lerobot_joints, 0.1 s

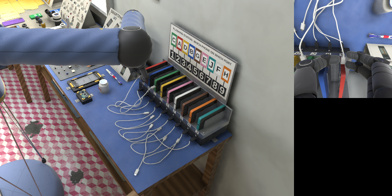R joints 96 45 -109 106 -66 -8 61, 788 -237 111, 19 7 -98, 0 100 7, 14, tips 0 -19 159, 15 18 160, -15 17 160. Torso joints 713. Base. Camera 107 -1206 1001, 45 60 -66, 81 -59 1
{"j1.pos": 95.9, "j2.pos": 44.7, "j3.pos": -109.0, "j4.pos": 106.4, "j5.pos": -65.6, "j6.pos": -8.3, "j7.pos": 60.8, "grip.pos": 9, "thumb_x.pos": 0.0, "thumb_y.pos": -19.1, "thumb_z.pos": 158.7, "index_x.pos": 15.2, "index_y.pos": 17.6, "index_z.pos": 159.8, "middle_x.pos": -15.2, "middle_y.pos": 17.1, "middle_z.pos": 159.9, "t1.pos": 712.6, "forward.pos": 0.0, "left.pos": 0.0, "turn_left.pos": 0.0}

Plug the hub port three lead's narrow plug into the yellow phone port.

{"j1.pos": 95.9, "j2.pos": 44.7, "j3.pos": -109.0, "j4.pos": 106.5, "j5.pos": -65.6, "j6.pos": -8.3, "j7.pos": 60.8, "grip.pos": 9, "thumb_x.pos": 0.0, "thumb_y.pos": -19.1, "thumb_z.pos": 158.6, "index_x.pos": 15.2, "index_y.pos": 16.7, "index_z.pos": 160.0, "middle_x.pos": -15.2, "middle_y.pos": 17.3, "middle_z.pos": 159.8, "t1.pos": 712.6, "forward.pos": -0.1, "left.pos": 0.0, "turn_left.pos": 0.0}
